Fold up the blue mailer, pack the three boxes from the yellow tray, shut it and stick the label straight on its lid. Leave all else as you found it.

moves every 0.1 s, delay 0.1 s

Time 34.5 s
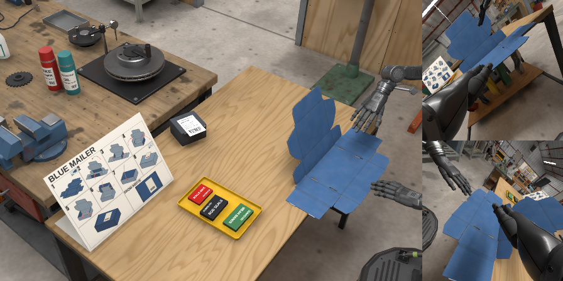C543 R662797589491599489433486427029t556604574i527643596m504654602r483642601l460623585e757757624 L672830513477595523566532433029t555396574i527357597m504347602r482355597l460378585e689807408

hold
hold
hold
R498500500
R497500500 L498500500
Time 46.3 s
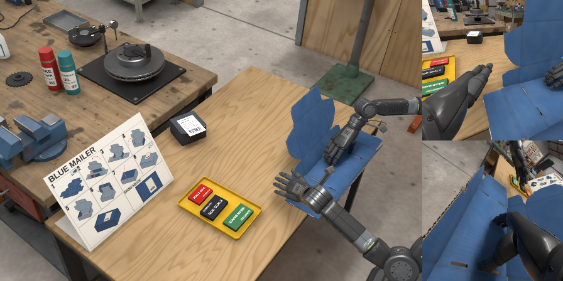C543 R633822567497600499423497436096t516489622i521606624m504606625r487607621l472605602e728773592 L581807513540579546576499435028t555396574i527357597m505349605r483355597l460378585e638792428

L493502506
Rt499504501m499497502
hold
Rm499497502
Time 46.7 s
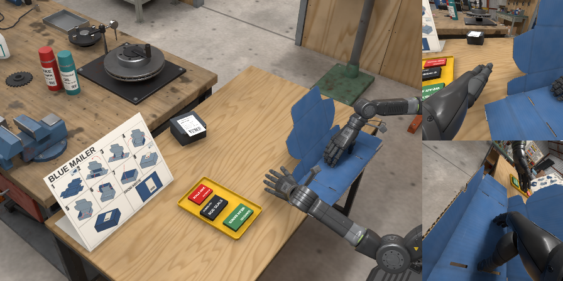C543 R633822567497600499423497436096t516488622i521606624m504606625r487607621l472605602e727773592 L576809517542576549576500435028t555396574i527357597m505349605r483355597l460378585e635790434

hold
Rm499497502
L501500502
Rt499503500
hold
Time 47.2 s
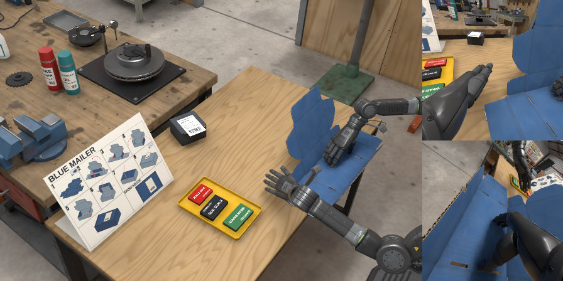C543 R633822567497600499423497436096t516489622i521606624m504606625r487607621l472605602e728773592 L576809517542576549577500436028t555396574i527357597m505349605r483355597l460378585e636790434

hold
Rm500497502
Rt498503501 Lt509506503i499504505m500499499
Lt523529519i497513514m499507506r500504505l500501501
Lt516559536i496527522m499522515r502511511l503504505
Lt483582545i496528520m500535518r504526519l507511512
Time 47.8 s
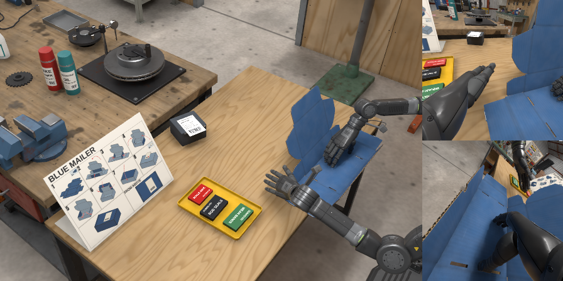C543 R633822567497600499423497436096t516489622i521606624m504606625r487607621l472605602e728773592 L576809517542577549577500436034t567405580i526361603m504351607r483356598l460378585e636790434

Rm499498501 Lt446584531m500532512r504531518l509514514
Lt450557513i498512506l508513511
Lt466529500m500510501r501512505
Lt486512497
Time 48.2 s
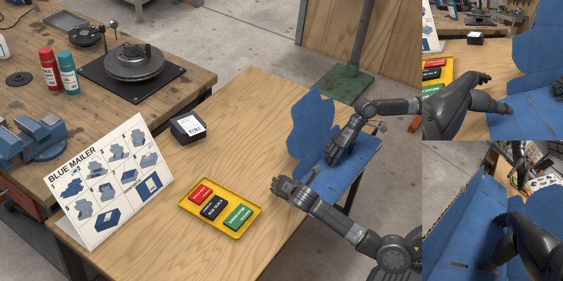C543 R633822567497600499423497436096t515489622i521606624m504606625r487607621l472605602e728773592 L576809517542577549577500436096t530501626i521390622m504389625r487389620l470392600e636790434

Lt493505498
hold
Rm500499501
hold
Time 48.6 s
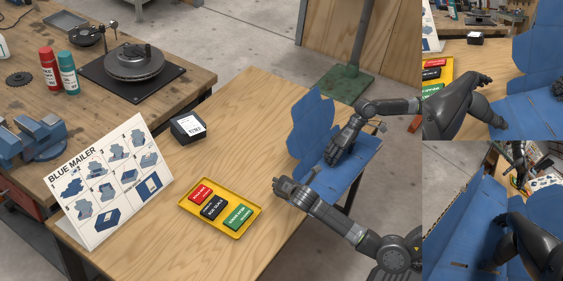C543 R633822567497600499423497436096t515489622i521606624m504606625r487607621l472605602e728773592 L576809517542577549577500436096t516512623i521396625m504393625r487393622l472399604e636790434

Rm500499502 L501501503t499492502i500503501m500503500r500503500l500503502
L508508516t499489502i500508501m500509500r500508500l500505503
L515516530i500509500m500511500r500511500
L518517534t500495500m500505500r500504500l500503501
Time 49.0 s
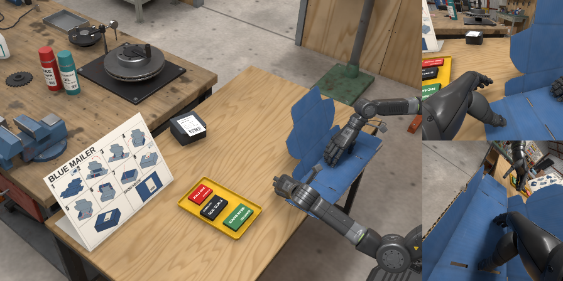C543 R633822567497600499423497436096t515489622i521606624m504606625r487607621l472605602e728773592 L578811521542577549576500436087t515504625i521403627m504400625r487399622l472403606e636791435

L515514528t501500500i500498499r500504500
L513508517t500491500i500497500m500503500
L515503508500498500500t500499500i500501500m500502500r500501500
L520496499500496500500t500495500i500504500r500501500
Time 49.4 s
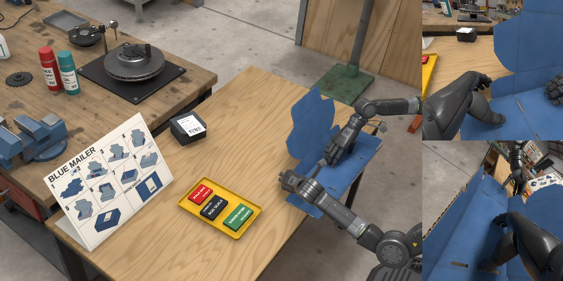C543 R633822567497600499423497436096t516489622i521606624m504606626r487607621l472605602e728773592 L585816531542577549577500436078t515497625i521403626m504405625r487405622l473408608e639794441

L526492494500494500500t500504499i500502499
Rm499499501 L531489494500493500500
L535488497500492500500t500504500i501500500
L535490504500491500500
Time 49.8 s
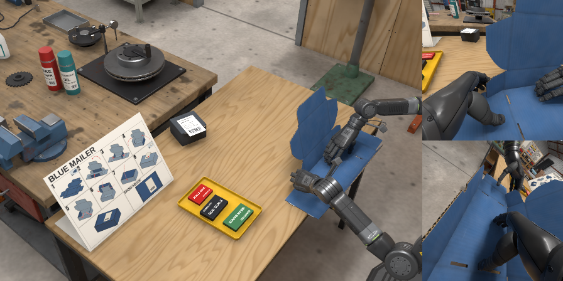C543 R633822567497600499423497436096t515489622i521606624m504606626r487607621l472605602e728773592 L596813529536577553582500443080t515500624i520405625m504405625r487405622l473408608e646800434

Rt498503500 L534493511500491500500
L531498518500490499500
L527501523500489499500i501502500
L522505527500488500500i501503500
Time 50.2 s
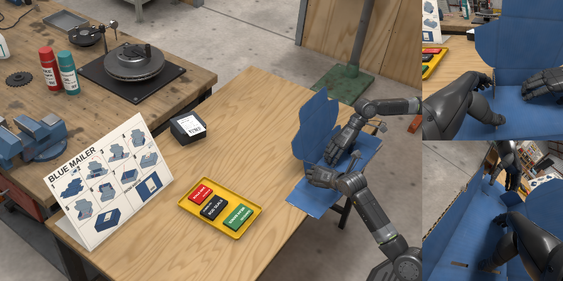C543 R633822567497600499423497436096t515490622i521606624m504607625r487607621l472605602e728773592 L609810534528577558590500457081t515501625i521404625m504405625r487405622l473408608e655806433

L517509530500488500500
L509513531500490500500e512505525
L503514529500493500500e498498516
Rm500498501 L499509518500496500500e494496508
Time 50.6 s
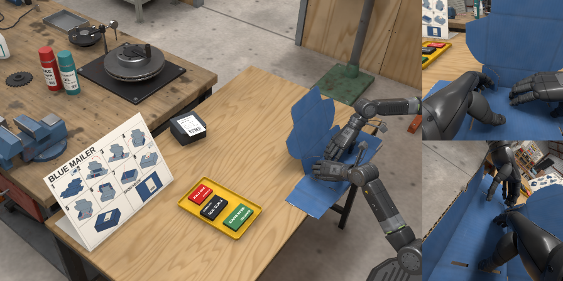C543 R633822567497600499423497436096t515490622i521606624m504607625r487607621l472605602e727773592 L615814546518577562596500472080t515501625i522407625m504405625r487405622l473408608e663810444

L498504506i500500501e497498502
Rm500497501 L499501501
hold
hold
Li499499500
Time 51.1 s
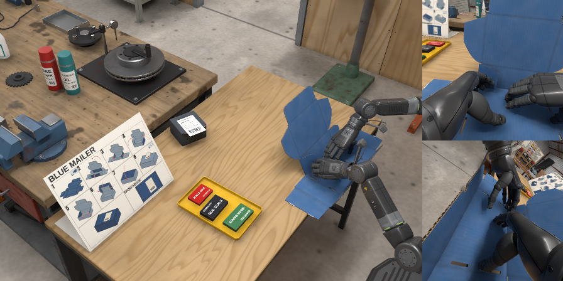C543 R633822567498600499423498436096t515490622i521606624m504607625r487607621l472605602e727773592 L615816549517576562596500474080t515501625i522407626m504405625r487405622l473408608e662809446

Li499499499
L498499497
L493493482500504500500i500499499
L487488466500509500500i500498500
Rm500496502 L480488458500512500500
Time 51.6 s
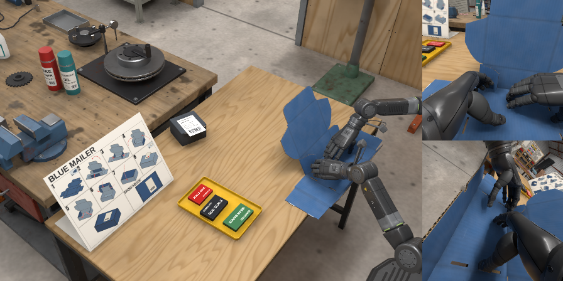C543 R633822567498600499423498436096t515490622i521606624m504607625r487607621l472605602e727773592 L614814546518576562596500472080t515501625i521407625m504405625r487405622l473408608e660809443

L477492460500512499500
L476495464500511499500i500501500
L478497467500510499500
L485500470502509499500
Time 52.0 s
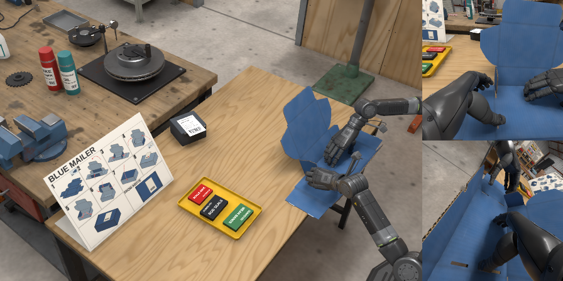C543 R633822567497600499423497436096t515490622i521606624m504607625r487607621l472605602e728773592 L606811530528576558590500456081t515501625i521405625m504405625r487405622l473408608e651802427

L493502471504509497500
Rm499496502 L502506466506511495500
L508508461507513494500
L511510458509514493500
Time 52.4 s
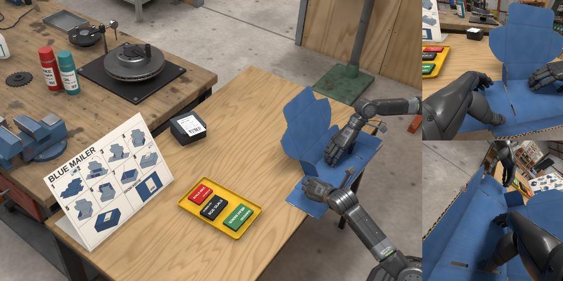C543 R633822567497600499423497436096t515489622i521606624m504607625r487607621l472605602e728773592 L603811516539572557583499444080t515501625i521406625m504405625r487405622l473408608e649798414

L513509458509514492500
Rm500496502 L517508460508512493500
L521506465506510495500
L527506471504506497500
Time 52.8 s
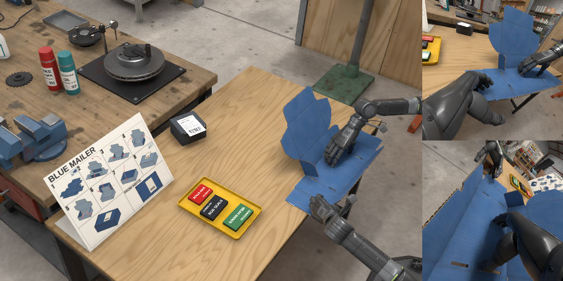C543 R633822567497600499423497436096t515489622i521606624m504606625r487607621l472605602e728773592 L609815498556561556571500430080t515501625i521406625m504405625r487405622l473408608e655795401

L528504477
L519502487500501499500
Rt499503501 L507500496
hold
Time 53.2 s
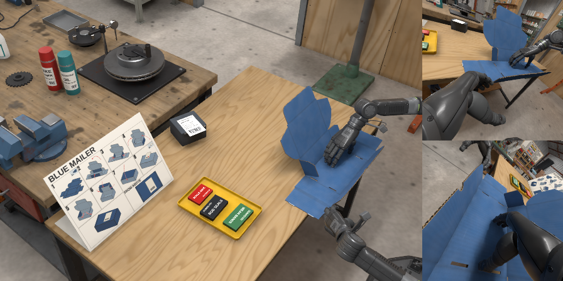C543 R633822567497600499423497436096t515490622i521606624m503606625r487607621l472605602e728773592 L620816488560557555567501426080t515501625i521406625m504405625r487405622l473408608e664795392

hold
hold
hold
L501501501
L508501501
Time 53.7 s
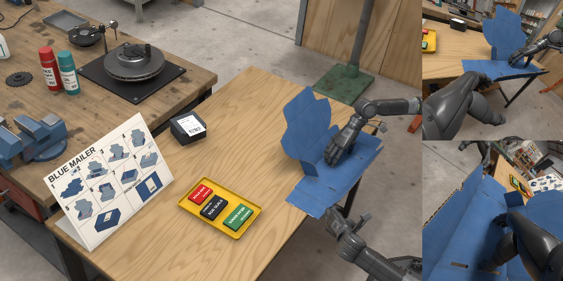C543 R633822567497600499423497436096t515489622i521606624m504606625r487607621l472605602e728773592 L620816488561557555567500426080t515501625i521406625m504405625r487405622l473408608e664794392

L514501502
Rt500503500 L517501509
Rm501498501 L516500516
L512499520
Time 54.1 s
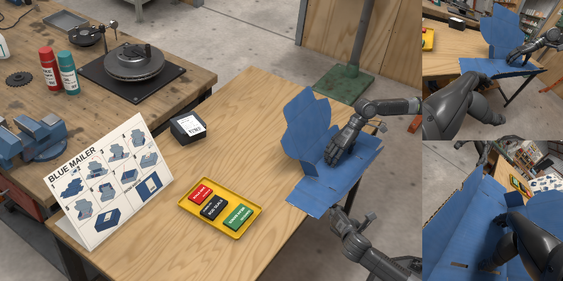C543 R633822567497600499423497436096t515489622i521606624m504606625r487607621l472605602e728773592 L625816489561557555567500426080t515501625i521406625m504405625r487405622l473408608e667795391

Rt500503501 L506498521499499501500
L497496520498496502500
L489494520497493503500
Rm500497502 L487491524495490504500
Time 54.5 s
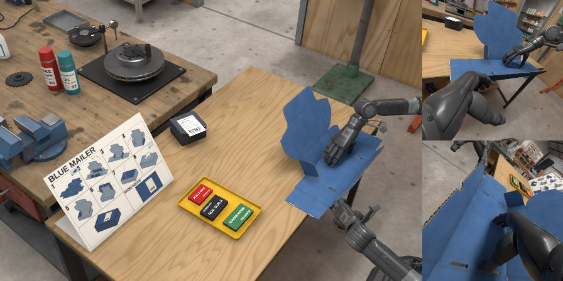C543 R633822567497600499423497436096t515489622i521606624m504606625r487607621l472605602e727773592 L628816497559559555569500427080t515501625i521406625m504405625r487405622l473408608e666796394

L489489529493488506500e488506517
L495489534491487507500e490511525
Rm500498502 L501491537490487507500
L509494538491487506500i501498500
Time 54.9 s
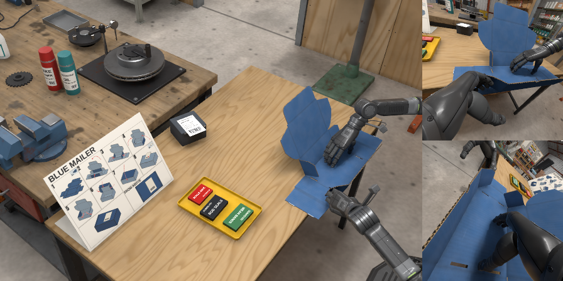C543 R633822567497600499423497436096t515489622i521606624m504606625r487607621l472605602e728774592 L623812508545568558579499439079t515501625i520407625m504405625r487405622l473408608e661799401

L515497536494489505500
L521503530497491503500i502498500
L525507523498493501500
Rm500498501 L529512515499495500500
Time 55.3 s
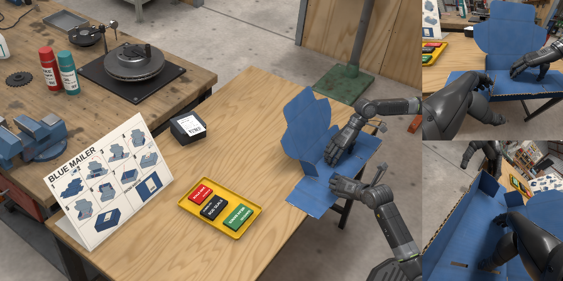C543 R633822567497600499423497436096t515490622i521606624m504606626r487607621l472605602e728773592 L628811522530576557588500453080t515501625i521405625m504405625r487405622l473408608e663807416

L528513509500497500500
L518510504i500501500
L506504501i499501500m500501500
Lr500501500
